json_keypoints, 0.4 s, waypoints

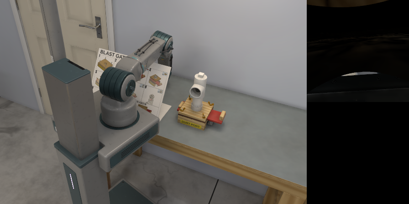R 543 411 58, -25 97 -6, -97 -25 -1, 76. Base. Camera -551 -699 944, 61 52 -59, 66 -75 2
{"arm": {"points": [572.6, 294.5, 64.1, 589.2, 422.5, 57.9, 496.4, 398.6, 57.2]}, "base": [0.0, 0.0, 0.000]}

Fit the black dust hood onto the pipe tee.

{"arm": {"points": [568.9, 303.1, 56.1, 585.7, 431.1, 49.6, 492.9, 407.4, 49.0]}}
